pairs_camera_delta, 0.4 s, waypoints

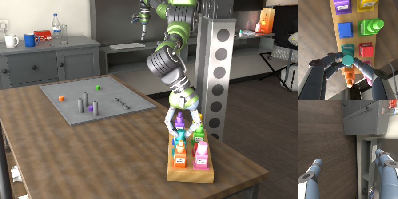R -72 -461 2154, -34 52 78, -39 -84 39, 126, tips 0 -75 146, 12 74 147, -12 74 147. L 102 104 1027, -3 93 37, 96 13 -23, 17, tips 0 18 144, 12 -20 147, -12 -12 145. Base. Camera 574, 2 -93 -36

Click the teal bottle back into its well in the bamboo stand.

R: position x=+0 y=+0 z=+0 | L: position x=+0 y=-1 z=+0 rotation rx=+0.1 ry=-1.7 rz=-0.2 grip=+12 thumb thumb_x=+0 thumb_y=+7 thumb_z=+0 index index_x=+0 index_y=-7 index_z=+0 middle middle_x=+0 middle_y=-9 middle_z=+0 | base forward=+0 left=+0 turn_left=+0.0
